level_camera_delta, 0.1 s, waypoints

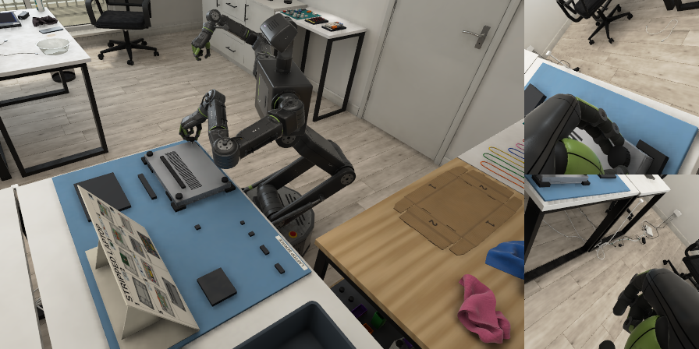R -258 748 1821, 0 100 0, -59 0 -81, 17, tips 17 24 107, 17 70 108, 7 43 74, -10 40 66, -21 39 59. L -243 883 1295, 0 100 0, 100 0 7, 18, tips 14 -30 125, 24 -63 125, 7 -62 125, -10 -43 56, -22 -42 51. Base. Camera 954, 5 64 77, 100 -7 0

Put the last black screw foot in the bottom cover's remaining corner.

R500500500500500500501t500500501i501499500m500499498r500500499l501500499 L499499500500500500486t501486496i499508498m499506497r500500500l501500500 B500500500
